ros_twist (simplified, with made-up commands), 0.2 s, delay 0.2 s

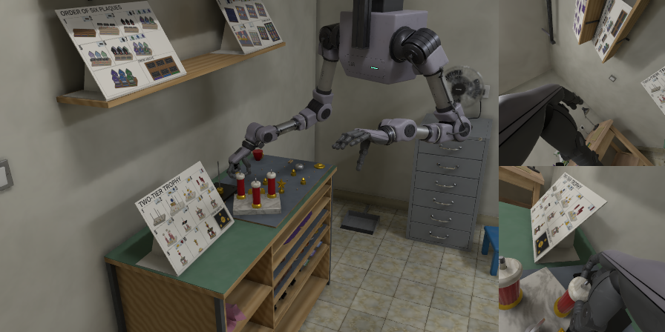R 455 -360 134, 3 14 -99, 98 -22 0, 21, tips 15 22 108, 23 71 109, 5 45 63, -12 42 56, -28 40 51. L 421 286 427, 76 4 -65, -65 20 -73, 96, tips 15 12 123, 26 -105 124, 5 -106 125, -16 -106 122, -40 -102 103. Base. Camera 1396 1292 975, -48 -79 -38, -85 53 -4

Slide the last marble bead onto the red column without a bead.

right_twist: {linear: {x: 0.001, y: 0.000, z: -0.005}, angular: {x: 0.00, y: 0.00, z: 0.00}}
right_gripper: {position: 0.023}
right_thumb: {thumb_x: -0.010, thumb_y: -0.045, thumb_z: 0.010}
right_index: {index_x: 0.005, index_y: 0.045, index_z: 0.015}
right_middle: {middle_x: 0.000, middle_y: 0.000, middle_z: 0.000}
right_ring: {ring_x: 0.000, ring_y: -0.006, ring_z: 0.007}
right_little: {little_x: 0.000, little_y: 0.000, little_z: 0.000}
left_twist: {linear: {x: 0.000, y: 0.000, z: 0.000}, angular: {x: 0.00, y: 0.00, z: 0.00}}
left_gripper: {position: 0.096}
left_thumb: {thumb_x: 0.000, thumb_y: 0.000, thumb_z: 0.000}
left_index: {index_x: 0.000, index_y: 0.000, index_z: 0.000}
left_middle: {middle_x: 0.000, middle_y: 0.000, middle_z: 0.000}
left_ring: {ring_x: 0.000, ring_y: 0.000, ring_z: 0.000}
left_little: {little_x: 0.000, little_y: 0.000, little_z: 0.000}
cmd_vel: {linear: {x: 0.000, y: 0.000}, angular: {z: 0.00}}
